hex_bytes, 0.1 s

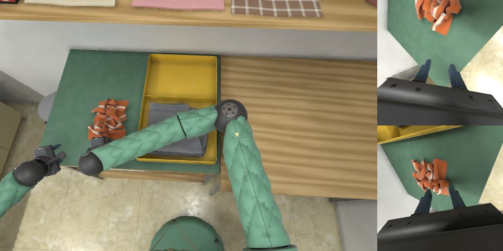R -373 914 276, -15 80 58, 8 60 -80, 43. L -565 914 239, -8 81 59, 19 59 -79, 45. Base. Camera 1046, -1 93 37, 100 1 0

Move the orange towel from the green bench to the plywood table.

81C7C783F75F7F88769CF84D7AF85975983B8099EF800800800
